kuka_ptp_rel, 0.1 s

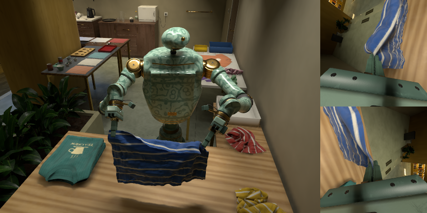R joints 50 32 -19 111 72 -122 -14, 579 -284 1184, 72 -2 -70, 69 -11 71, 2. L joints 70 32 -48 86 90 -75 -48, 638 118 1181, 55 -56 -62, -70 10 -71, 2. Torso joints 415. Base. Camera 1362 -62 1801, -86 -1 -51, -1 100 0

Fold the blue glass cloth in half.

R: GRIP(0.3)
L: GRIP(3.0)
